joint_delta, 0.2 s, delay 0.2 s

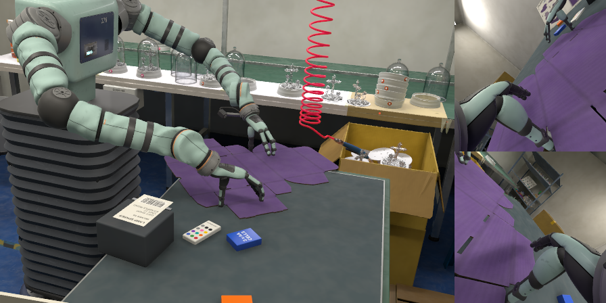R joints 50 52 -57 72 57 -28 32, 641 -274 850, 25 7 -97, 92 29 26, 81, tips 11 -11 103, 18 89 104, 3 89 105. L joints 62 36 -71 73 53 -28 36, 609 56 845, 20 -16 -97, -76 59 -26, 81, tips 13 11 103, 18 -88 105, 3 -90 105. Torso joints 280. Base. Camera 900 -1274 1416, -26 88 -39, 95 30 4

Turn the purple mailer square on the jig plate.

R400566558659411470582500t503500500i500500499m500500500 L520474487456525513478500t500500500i500499500m500500500 B500500500
